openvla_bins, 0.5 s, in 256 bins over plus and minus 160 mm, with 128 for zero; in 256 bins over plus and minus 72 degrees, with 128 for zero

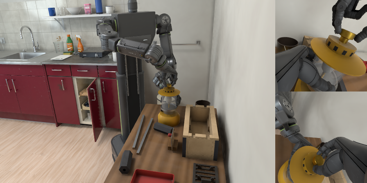R 162 -37 1149, 4 93 37, 88 -21 43, 25, tips 12 21 105, 20 59 106, 5 58 106, -8 33 55, -18 32 50. L 172 54 1198, -29 75 -59, -93 -8 35, 74, tips 13 3 105, 18 -84 106, 4 -83 105, -10 -80 102, -23 -79 90. Base. Camera 624, -5 -93 -37

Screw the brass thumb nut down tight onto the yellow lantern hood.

127 127 129 132 201 157 21 129 140 125 127 121 126 128 125 126 128 128 125 128 128 125 128 128 128 128 128 128 188 128 128 128 128 128 128 128 128 128 128 128 128 128 128 128 128 128 128
